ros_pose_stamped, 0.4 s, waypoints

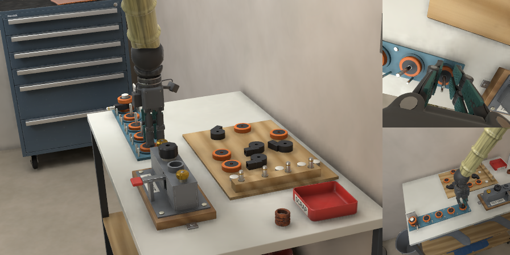R 667 -58 49, -1 0 -100, -4 -100 0, 25. Camera 311 -1546 686, 28 88 -38, 95 -32 -6
pose: {position: {x: 0.6668, y: -0.0581, z: 0.0488}, orientation: {x: -1.000, y: 0.020, z: 0.006, w: 0.000}}
gripper: {position: 0.0247}

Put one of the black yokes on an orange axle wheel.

pose: {position: {x: 0.6693, y: -0.0584, z: 0.0646}, orientation: {x: -1.000, y: 0.020, z: 0.005, w: 0.001}}
gripper: {position: 0.0647}
